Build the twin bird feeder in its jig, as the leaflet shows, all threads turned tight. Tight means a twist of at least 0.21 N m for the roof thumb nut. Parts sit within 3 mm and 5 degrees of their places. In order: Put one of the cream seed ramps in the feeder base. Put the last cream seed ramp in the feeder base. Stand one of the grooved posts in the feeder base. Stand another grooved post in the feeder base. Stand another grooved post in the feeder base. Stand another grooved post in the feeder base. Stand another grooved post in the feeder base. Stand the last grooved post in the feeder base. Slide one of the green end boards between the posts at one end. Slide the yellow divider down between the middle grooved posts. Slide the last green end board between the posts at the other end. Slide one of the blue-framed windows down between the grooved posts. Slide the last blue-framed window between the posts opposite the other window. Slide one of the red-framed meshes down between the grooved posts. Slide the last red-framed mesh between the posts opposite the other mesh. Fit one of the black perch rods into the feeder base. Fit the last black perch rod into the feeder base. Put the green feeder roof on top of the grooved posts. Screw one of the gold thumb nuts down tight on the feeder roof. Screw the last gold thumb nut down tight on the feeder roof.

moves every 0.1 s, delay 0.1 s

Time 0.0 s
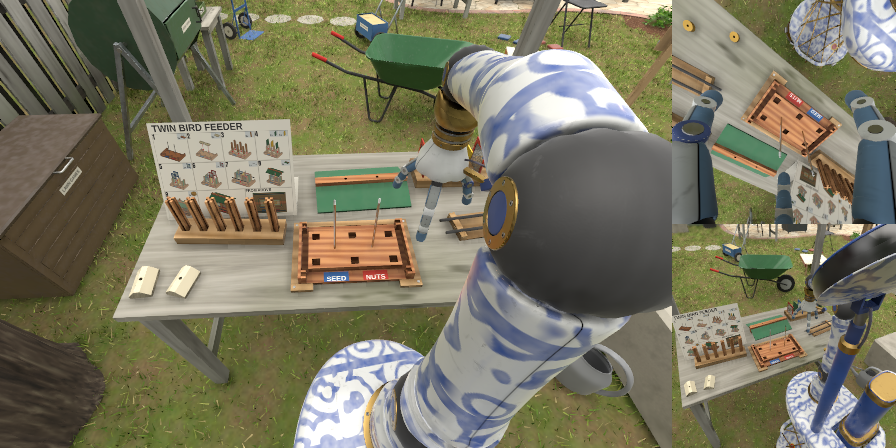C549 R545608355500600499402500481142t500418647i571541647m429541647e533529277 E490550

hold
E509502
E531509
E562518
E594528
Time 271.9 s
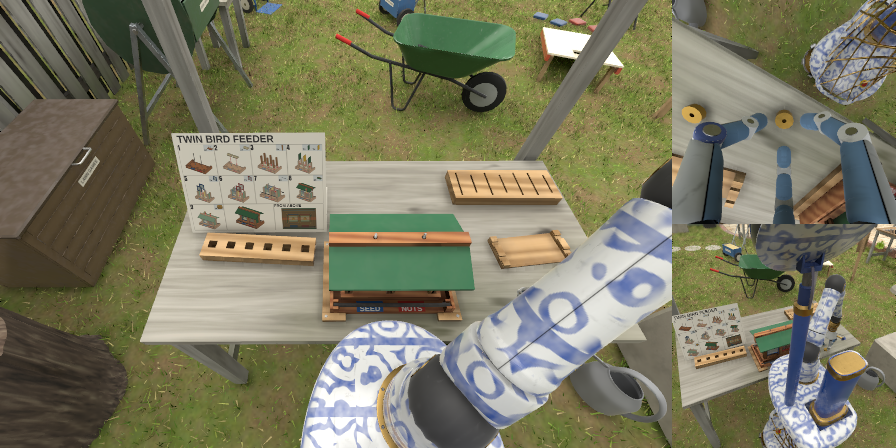C554 R619682314500600500400500500044t500470646i526515647m474515646e584549295 E500554

R499505502
R498510504
R498516504
R499520501
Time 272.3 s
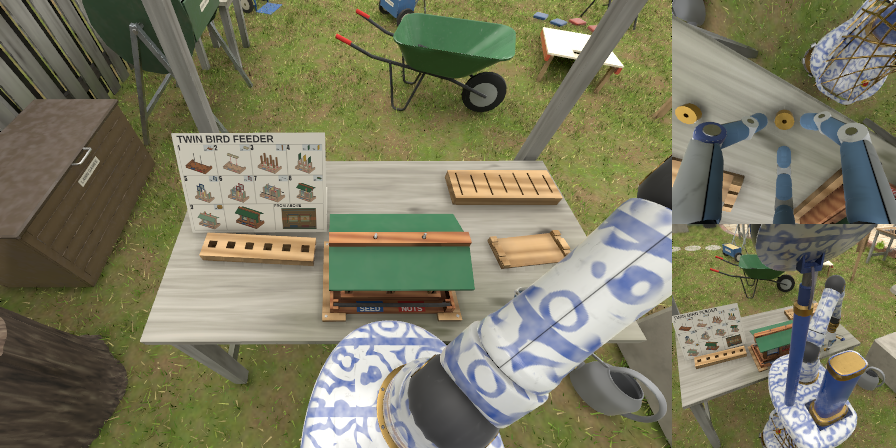C554 R619685315500600500400500500044t500470646i526515647m474515646e585550296 E500554

R500518500
R500512500501500499500
R500506500
hold
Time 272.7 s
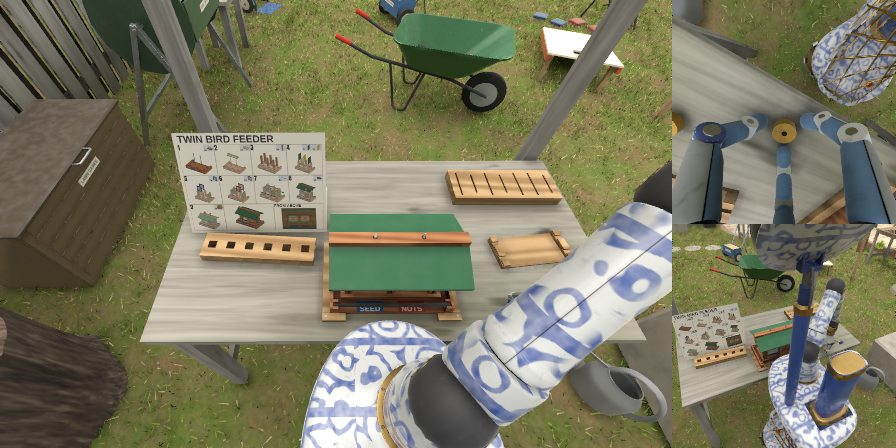C554 R619692315500600500400500500044t500470646i526515647m474515646e589555298 E500554

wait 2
Rt500504500i496497500m504498500
hold
Rt500504500i495497500
Rt500504500i495497500m504498500
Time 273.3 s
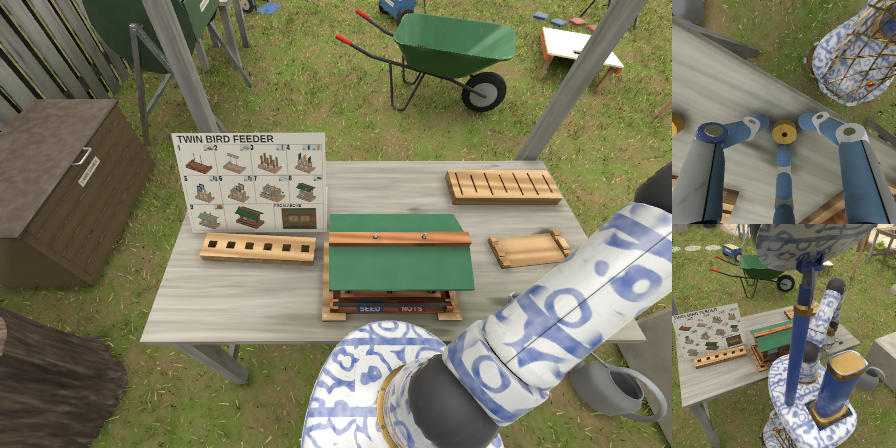C554 R619692315500600500400500500039t500473646i523513647m476514646e589555298 E500554

Rt500504500i495498500m503498500
Rt500504501i495497500m503498501
Rt500504500i495497499m504498500
Rt500505500i495497500m504498500
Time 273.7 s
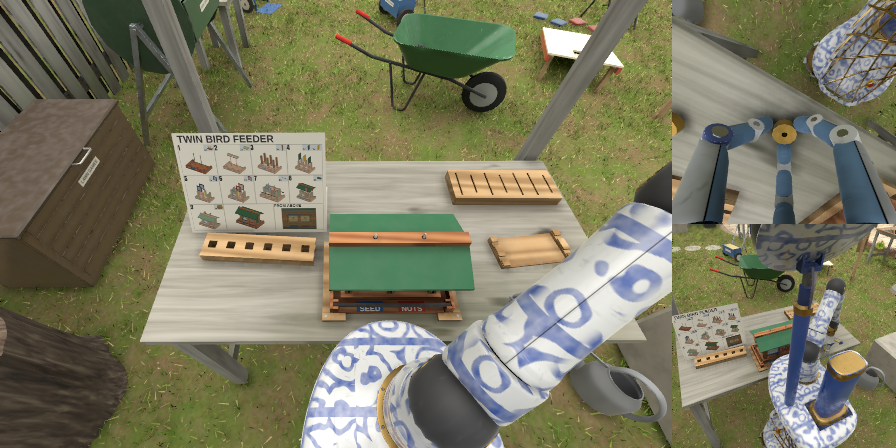C554 R619692315500600500400500500029t500477646i518510647m480512646e589555298 E500554

Rt500506500i495497500m505497500
Rt500503499i496498498m504498498
Rt500508496i489493493m511493494
Rt500514492i483489488m518489489
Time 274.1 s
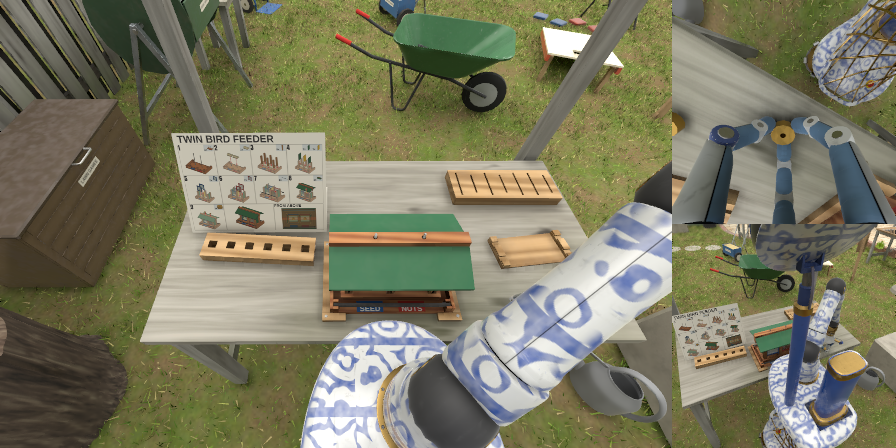C554 R619692315500600500400500500023t500480648i515509648m482511647e589555298 E500554

Rt500515492i482489488m519489489
Ri483489490m518490490
Ri484489490
hold
